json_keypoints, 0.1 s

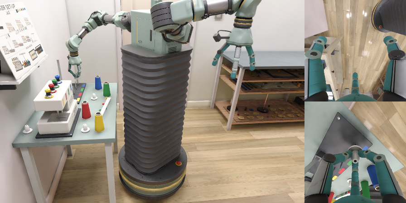R 294 -572 100, 0 0 -100, -91 42 0, 16, tips 0 -16 146, 14 8 146, -13 7 146. L 163 585 443, 0 0 -100, 0 -100 0, 142, tips 0 82 147, 71 -41 147, -71 -41 147. Base. Camera 930 957 698, -61 -65 -46, -74 67 3
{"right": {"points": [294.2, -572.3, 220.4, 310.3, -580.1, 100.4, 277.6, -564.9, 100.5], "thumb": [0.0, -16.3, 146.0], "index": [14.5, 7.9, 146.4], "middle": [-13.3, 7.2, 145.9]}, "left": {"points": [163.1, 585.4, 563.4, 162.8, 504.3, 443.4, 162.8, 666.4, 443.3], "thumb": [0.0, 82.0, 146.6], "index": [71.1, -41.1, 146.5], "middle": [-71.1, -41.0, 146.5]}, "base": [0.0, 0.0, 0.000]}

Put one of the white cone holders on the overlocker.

{"right": {"points": [294.2, -572.1, 217.2, 303.7, -576.7, 97.2, 284.6, -567.9, 97.2], "thumb": [0.0, -6.0, 140.9], "index": [0.9, -0.4, 138.5], "middle": [-2.0, 0.6, 139.8]}, "left": {"points": [163.1, 585.6, 563.3, 162.8, 504.5, 443.3, 162.8, 666.6, 443.2]}, "base": [-0.1, 0.0, 0.000]}
